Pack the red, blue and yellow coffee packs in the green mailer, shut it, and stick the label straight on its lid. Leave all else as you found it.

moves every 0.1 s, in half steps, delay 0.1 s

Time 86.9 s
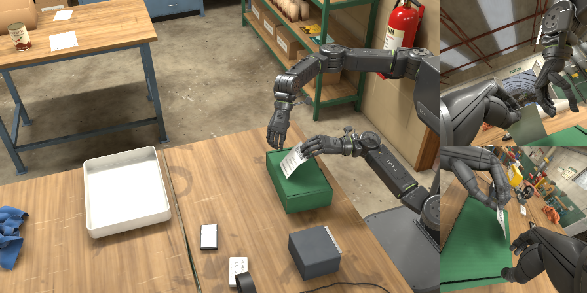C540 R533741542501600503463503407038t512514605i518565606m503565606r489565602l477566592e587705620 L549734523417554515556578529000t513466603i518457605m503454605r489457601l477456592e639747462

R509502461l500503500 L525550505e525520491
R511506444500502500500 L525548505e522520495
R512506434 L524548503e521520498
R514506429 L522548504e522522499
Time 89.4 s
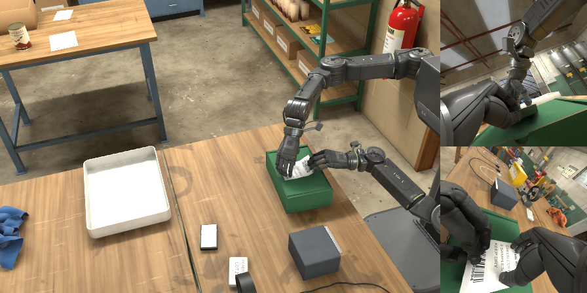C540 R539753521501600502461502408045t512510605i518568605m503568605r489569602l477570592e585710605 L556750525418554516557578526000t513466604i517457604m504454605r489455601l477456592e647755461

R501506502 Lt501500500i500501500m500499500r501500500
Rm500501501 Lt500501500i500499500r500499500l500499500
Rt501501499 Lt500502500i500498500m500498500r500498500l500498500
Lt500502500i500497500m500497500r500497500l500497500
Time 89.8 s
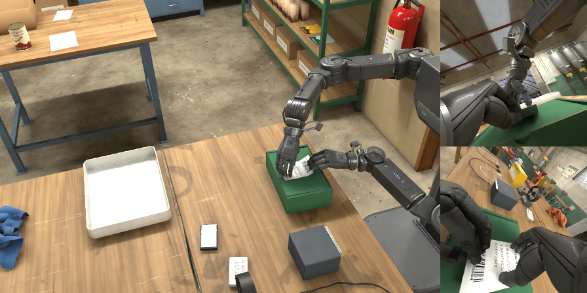C540 R539753521501600502461502408045t512510605i518568605m503568605r489569602l477570592e585710605 L556750524418554516557578526000t513468604i517456605m504453605r490455601l477456592e647755461

Lt500503500i500496500m500496500r500497500l500496500
Lt500507500i500492500m500494500r500493500l500490500
Rt500499501m500502501 Lt500508500
Lt500508500r500495501l500493500
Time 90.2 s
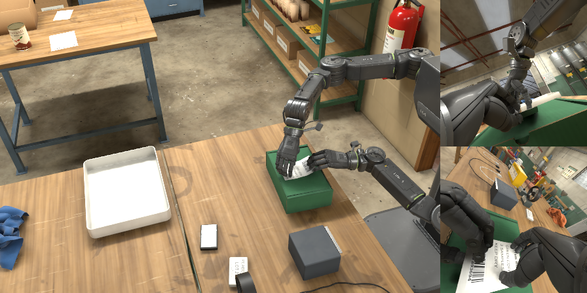C540 R539753521501600502461502408044t513511604i518568605m503568605r489569602l477570592e585710605 L556750524418554516557578526010t512472604i517450605m504448605r490449601l477449592e647755461

Ri499500500 Lt501506500i500497500
R503506501498500501500 L508498502
R504506503493500504500 L515496503
R502506504489500506500t499499500e502508520 L526492506i500500501
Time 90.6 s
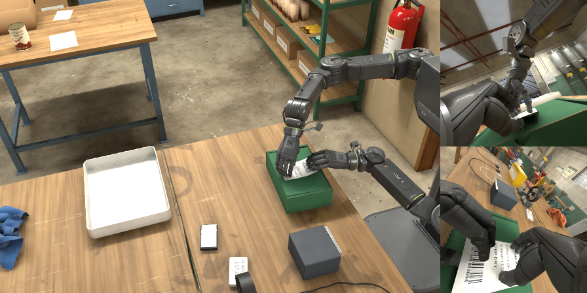C540 R539753521501600501461501408044t513511605i517568605m503567605r489569602l477570592e585710606 L556750524417554516556578526019t512478604i517446605m504446605r490446602l477444592e647755461

R503506505485500506500m500503502 L536484508t502501501
R502504504487500505500 L541478505500502500500t502500500
R502506504t497502500i501500500m500501500 L542474493501504497500t502498500
R502498504t495504500m500499499 L535470468500506496500t501496500
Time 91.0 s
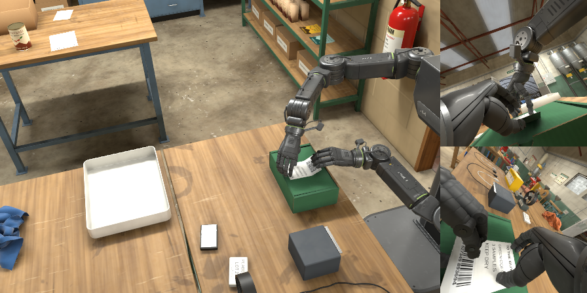C540 R539752521498600494461494408049t516508605i517568605m503570607r489569602l477570592e586711609 L561748525417554517557578526021t513480605i517446606m504446605r490446602l477444592e649755460

R503484501m500498499 L518470433500512491500t499497500e533452426
R515476503t495504500 L507470403498518488500t499497500e548426404
R539470509t498502500 L504466382496522484500e563408393
R560476515t501500500e504480541 L505462375496522484500e573398399
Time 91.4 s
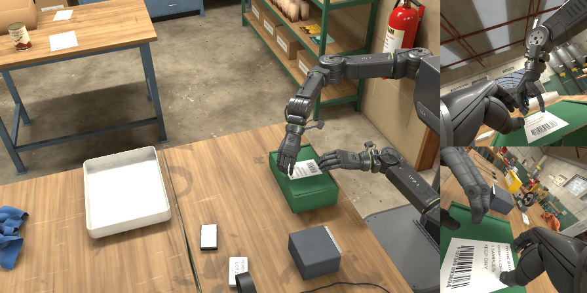C540 R540751521497600493461493408044t511511605i518568605m503568606r489569602l477570592e586711611 L563744514422558522562575521017t513476604i517446606m504446605r490446602l477444592e654749450

R573484517t502499500 L506462372496522484500e578394412
R562500514 L503464371496522484500
R541520509 L503466371496522484500
R521532505 L503466383497520486500
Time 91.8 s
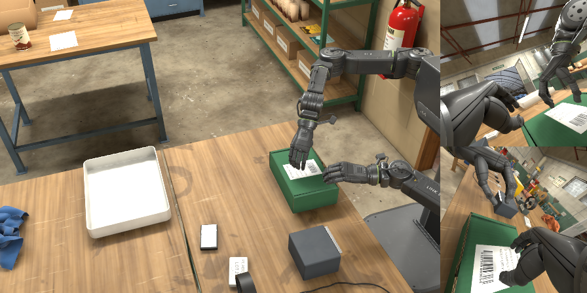C540 R550749524496600493461492408044t512511605i518568605m503568606r489569602l477570592e586708618 L564738494431566530571569511016t513475604i517446606m504446605r490446602l477444592e666732434

R509532504 L502470403498516488500
R504524503 L502476433500512491500
L502486462
hold
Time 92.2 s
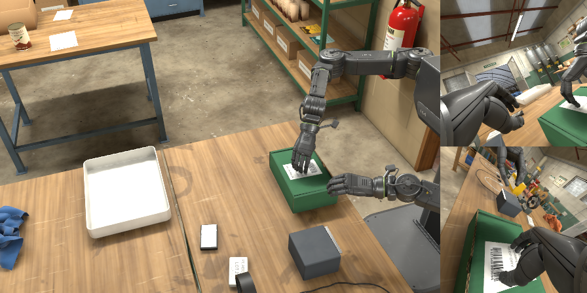C540 R552753524497600493461492408044t512511605i518568605m503568606r489569602l477570592e587710619 L565734479439571535576565503016t513475604i517446606m504446605r490446602l477444592e675718428

R501508502
hold
Rt501499500
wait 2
Rt501498500 L500500504
L498500505
